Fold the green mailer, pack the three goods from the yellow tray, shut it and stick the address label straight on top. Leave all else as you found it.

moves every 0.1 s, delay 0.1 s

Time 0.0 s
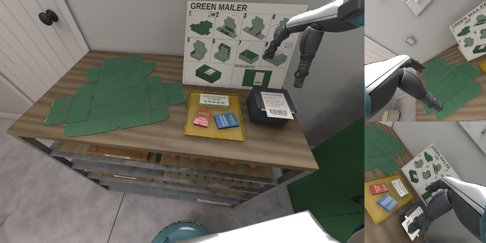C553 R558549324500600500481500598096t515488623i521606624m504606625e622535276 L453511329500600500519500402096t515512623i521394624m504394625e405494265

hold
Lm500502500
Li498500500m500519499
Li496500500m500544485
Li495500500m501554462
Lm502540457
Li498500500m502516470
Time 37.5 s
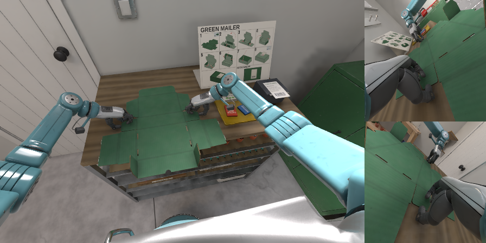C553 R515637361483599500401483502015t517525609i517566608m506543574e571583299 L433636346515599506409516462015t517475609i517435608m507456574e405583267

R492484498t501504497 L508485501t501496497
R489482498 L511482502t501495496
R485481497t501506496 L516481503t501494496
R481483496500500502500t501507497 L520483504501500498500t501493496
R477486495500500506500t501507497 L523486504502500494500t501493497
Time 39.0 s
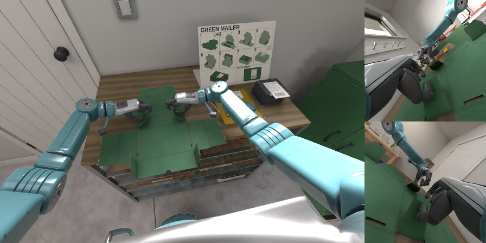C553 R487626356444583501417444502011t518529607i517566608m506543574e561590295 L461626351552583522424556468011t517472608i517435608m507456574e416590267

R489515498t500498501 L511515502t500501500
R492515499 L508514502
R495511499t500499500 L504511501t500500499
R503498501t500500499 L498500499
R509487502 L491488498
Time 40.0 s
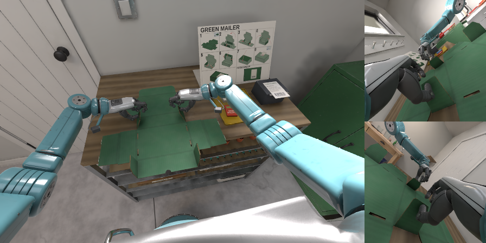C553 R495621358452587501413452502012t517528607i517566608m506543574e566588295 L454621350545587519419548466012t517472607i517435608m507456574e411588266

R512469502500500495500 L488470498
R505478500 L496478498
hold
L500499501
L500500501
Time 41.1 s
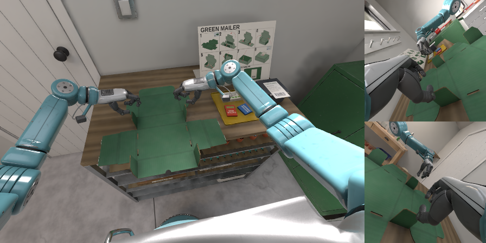C553 R500612359458591501409458502012t517528607i517566608m506543574e572584298 L449612349538591516416542465026t518480616i515422621m506456588e405584266

Lt498527503i503479501m499448528
Lt497516499i505491499m500463508
Li504497500m501483500
Li502499500
hold
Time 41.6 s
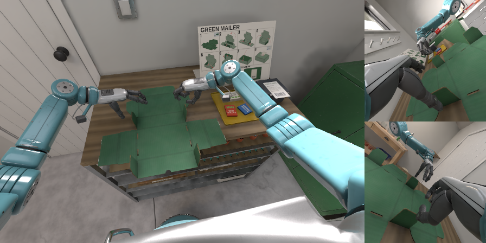C553 R500612359458591501409458502012t517528607i517566608m506543574e572584298 L449612349538591516416542465096t515511623i521395624m504396626e405584266

Lt500501500
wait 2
Rt501498504i499504505m500500504
Rt501487514i499516515m499503521
Rt501476517i501530516m498525542
Rt500468512i503533508m498549543
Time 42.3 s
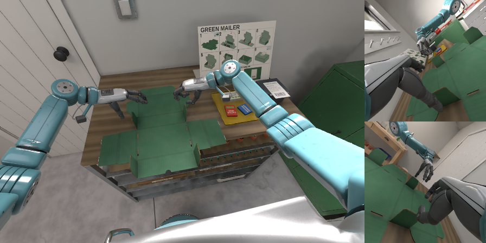C553 R500612359458591501409458502019t518524613i516573616m506543582e572584298 L449612349538591516416542465096t515512623i521394624m504394626e405584266

Rt500473503i505521500m499557526
Rt497485499m500534510
Rt497493498m500518500
Rm500507499
Rt499502501i501500500m500499499 L498501497501500501500t500495502i500503501m500502500
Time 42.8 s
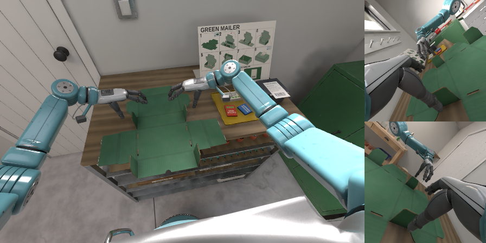C553 R500612359458591501409458502096t516489623i521602625m504602626e572584298 L449612349538591516416542465096t515512623i521394624m504394626e405584266

R499503496500499498500t500509501i500494500m500491500 L491507481504502505500t500490501i500508501m500508499
R497506491501498496500t500514501i500491500m500488500 L484513464508504510500t500488501i500511501m500511500
R497507488502497495500t500513501i500492499m500488500 L480516454511505513500t500488500i500512500m500512500
R497506488502497495500i500492499m500488500 L480516452511505513500t499489500i500511500m500512500
R497507489502498495500i500490500m500488500 L481516453510505512500t499490500i500510500m500512500
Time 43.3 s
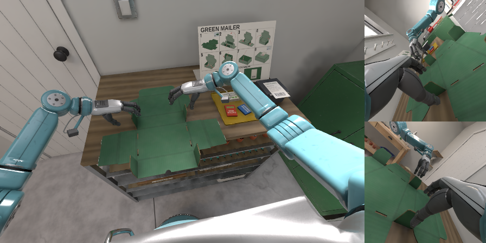C553 R499614356463593501407463499077t515501626i521592626m504593625e573585297 L443617337528593525410534473078t516499625i521407626m504405625e396589253

R497507489502498495500t500502498i500489500m500488500 L482515453509505511500t500491500i500505500m500503500
R497507489502498494500t500506499i500488500m500488500 L482513452509505510500t500499500i500501500m500501500
R498507489501498494500t500509500i500489500m500495500 L482512451509505510500t500497500i500503500m500502500
R497507489501498495500t500511500i500495500m500495500 L481512451509505511500t501486498i500511499m500507499
R497507489502497495500t500511500i500496500m500496500 L481514453509505511500t500499500i500501500m500501500
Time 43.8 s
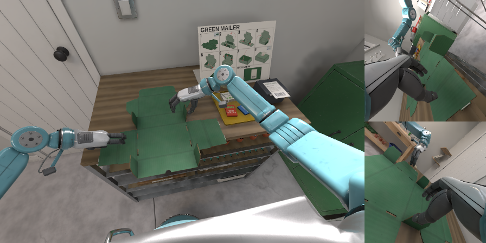C553 R498618350472596503404472495051t515510625i521575626m504575625e574586295 L432624312511591540403519486059t515489625i521416625m504414625e383588225

R497507489502497495500t500506500m500499500 L480519455510506513500t500504500m499500500e482470453
R498507489501498495500t500507499i500492499m500496499 L480525461512506515500m500499500
R498507489501498495500t500501500i500499500m500499500 L483533475513506516500i500499500
R497508489502498495500t500504500i500499500m500498500 L486538491513505516500
R497508489502498495500t500501500i500503500m500501500 L491530506508503511500
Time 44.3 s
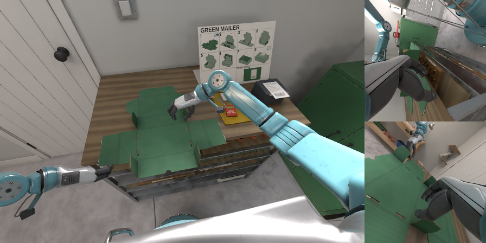C553 R497622344481598505402481490033t516521624i521568625m504570625e575587295 L421635293495581558400496497057t515489624i521417625m504417625e375576203

R497507489502498495500 L494515515
R497507489501497495500 L497505515
R497507489501497495500 L498502510
R497507489502498495500 L499500505
R497507489502498495500
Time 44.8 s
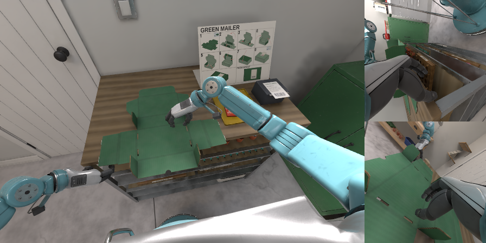C553 R496626338490599507402491485034t516522624i521571625m504571625e575588293 L418643298489576564401486499057t515489624i521417625m504417625e379582204

R497507489502498495500
R497508490501498495500
R499511493
R500514497500499499500
R500515500
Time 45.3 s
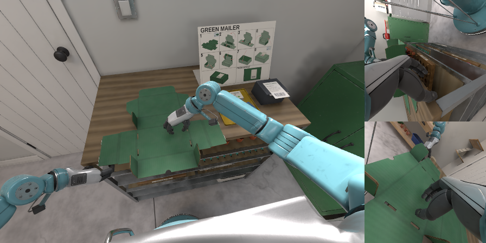C553 R494630334498600510402499482034t516522624i521571625m504571625e574589293 L418643298489576564401486499057t515489624i521417625m504417625e379582205

R500512500
R501512500
R501515500t499501500
R501516500
Rt500503500i500500501m500499500
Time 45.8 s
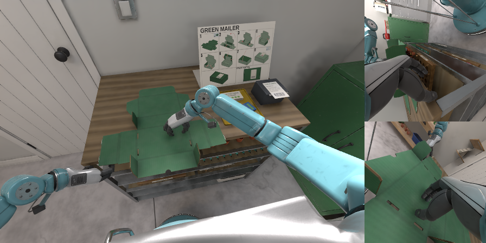C552 R494633334497599510402499481035t516521624i521570625m504571625e573590293 L418643298489576564401486499057t515489624i521417625m504417625e379582206

Rt500508499i500498500m500498500
Rt500513498i500495499m500496499
Rt500514498i500494499
Rt500513498i500495499
Rt500512498 L499501503
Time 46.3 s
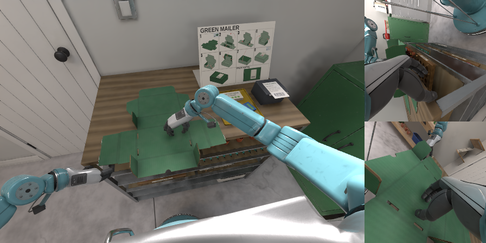C552 R494633334498599510402500482033t516521624i521569625m504568624e573590293 L418643298489576564401486499057t515489624i521417625m504417625e379582206

Rt500510499i500497500
Rt500508499i500498500m500501500 L499501503
Rt500507499i500499500
Rt500506500m500502501
Ri500500501
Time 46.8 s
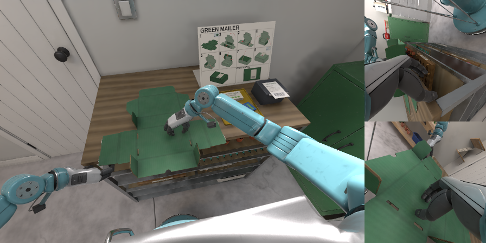C552 R494633334498599510402500482032t516521624i521568624m504568624e573590293 L418643299489576564401486499057t515489624i521417625m504417625e379583206

Rt499505500 L499496501500500497500
Ri500501501 L497488501500500491500
R502516500 L495482501500500485500
Rt499504500i500502501m500501500 L495481502500500480500
L498478502500499476500
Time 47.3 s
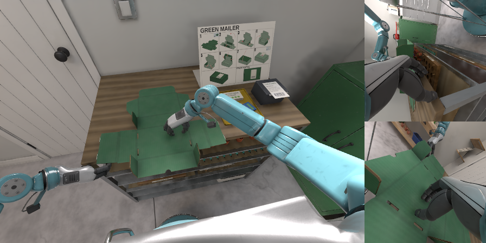C552 R494633334498599510402500481033t516521624i521567625m504569625e573590293 L417638299501577564400501499057t515489624i521417625m505417625e377580205

Rt499503500i500503501 L503474503500498474500m499500501
L511470505499498473500
L519468507498497473500
L528470510497497475500
L537473513496499477500m499500500
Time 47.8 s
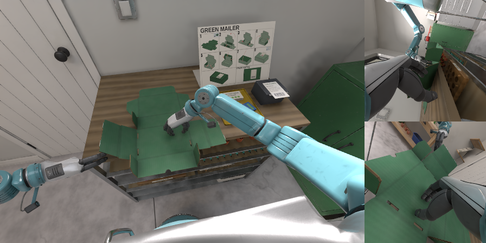C552 R494633334498599510402500481033t516521624i521567625m504570625e573590293 L423623300533570563411546495057t515489624i521417625m504418626e381585203

L541478515495500483500m499499500
Rt499502500 L541483516493500492500e500505519
L539489516492501499500e493497525
L539494515491501504500
L538499513491501508500m501500500
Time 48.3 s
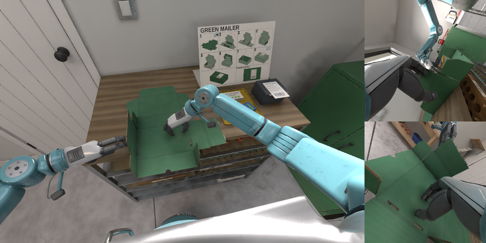C552 R494633334498599510402500481033t516521624i521567625m504570625e573590293 L445613306545570555421560488056t515489624i521418625m503417626e383589211

L536503510490502511500i500498500
L518503506
L489499500499501497500
L466499494504500489500i500498500
L457503493507499485500
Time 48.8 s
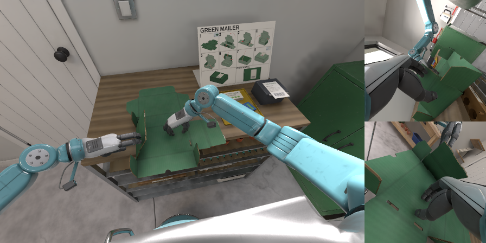C553 R494633334498599510402499481033t516521624i521567625m504570625e573590293 L452613308542578547417554485057t515489624i521417625m504417626e380586222

L457510492508498486500
L459515490508497489500
L461520488505498496500i501500500
L461525487502499503500i500501500e498496487
L470523482500499506500
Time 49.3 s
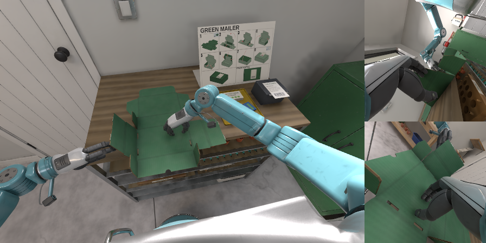C552 R494633334498599510402499481033t516521624i521567625m504570625e573590293 L431619303552564557427568490058t515489624i521416625m504417626e386591208

L488512474
L501495473496501506500
L505475480491503513500
L505471489491504513500
L503484496495502507500
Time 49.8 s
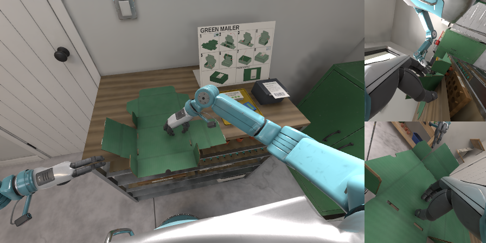C552 R494633334498599510402500481033t516521624i521567625m504570625e573590293 L426617291542575551417555487057t515489624i521417625m504417626e379580198

L500497500
hold
hold
L514504501503500499500t500506500i500495500m500495500e503505499
L528508499506499498500t500511500i500489500m500489500
